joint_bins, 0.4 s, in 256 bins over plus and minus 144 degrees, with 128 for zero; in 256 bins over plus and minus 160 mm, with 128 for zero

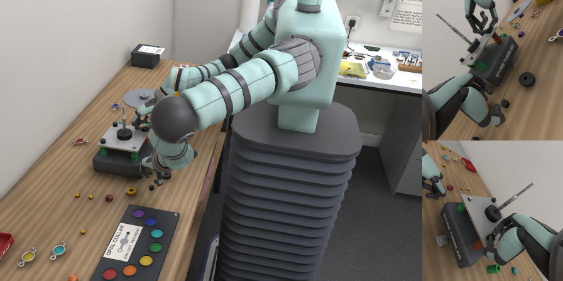R joints 38 14 -53 97 35 -86 68, 446 41 101, 6 3 -100, 91 41 7, 2, tips 15 31 90, 15 54 91, 5 36 55. L joints 67 61 -116 115 1 -46 120, 378 206 34, 6 -3 -100, -89 45 -7, 14, tips 14 -21 90, 14 -59 91, 5 -36 62. Torso joints 343. Base. Camera 99 1081 822, 10 -82 -57, -98 -17 7

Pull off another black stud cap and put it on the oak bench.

128 128 128 128 128 127 128 0 128 128 128 128 128 128 128 129 127 128 128 128 128 128 128 128 48 128 128 128 128 128 128 128 128 128 128 128 128 128
